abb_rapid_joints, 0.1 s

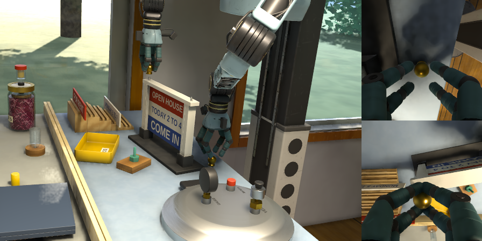R joints 71 63 -101 132 64 -76 -15, 320 -193 264, 0 1 -100, 2 100 1, 0, tips 19 -4 129, 19 6 130, -19 6 130, -19 -3 129. L joints 46 22 -123 102 -149 62 -67, 181 68 49, 0 0 -100, -100 -7 0, 23, tips 19 20 131, 19 -19 131, -19 -19 131, -19 20 131. Torso joints 916. Base. Camera 826 1220 556, -39 -87 -30, -92 39 8
T_ROB_R: MoveAbsJ [70.7,62.8,-100.5,132.3,64.2,-75.7,-15.1], vmax, fine, tool0;
T_ROB_R: g_MoveTo 0.0;
T_ROB_R: Set_thumb [18.6,-3.6,128.6];
T_ROB_R: Set_index [18.6,5.7,129.5];
T_ROB_R: Set_middle [-18.6,5.9,129.6];
T_ROB_R: Set_ring [-18.6,-3.5,129.1];
T_ROB_L: MoveAbsJ [46.4,22.2,-123.3,102.4,-148.9,62.3,-66.6], vmax, fine, tool0;
T_ROB_L: g_MoveTo 22.7;
T_ROB_L: Set_thumb [18.8,19.5,131.2];
T_ROB_L: Set_index [18.6,-19.3,130.8];
T_ROB_L: Set_middle [-18.6,-19.4,130.8];
T_ROB_L: Set_ring [-18.6,19.6,130.7];
Set_torso [916.3];
Set_base [0.0,0.0,0.0];

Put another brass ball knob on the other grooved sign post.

T_ROB_R: Set_thumb [18.9,20.8,111.0];
T_ROB_R: Set_index [18.6,-31.3,98.5];
T_ROB_R: Set_middle [-18.6,-30.9,98.7];
T_ROB_R: Set_ring [-18.6,31.2,98.4];
T_ROB_L: MoveAbsJ [44.5,20.7,-123.7,97.5,-149.4,59.5,-67.2], vmax, fine, tool0;
T_ROB_L: g_MoveTo 0.0;
T_ROB_L: Set_thumb [18.8,10.2,127.0];
T_ROB_L: Set_index [18.6,-5.3,124.2];
T_ROB_L: Set_middle [-18.6,-5.4,124.1];
T_ROB_L: Set_ring [-18.6,5.6,124.1];
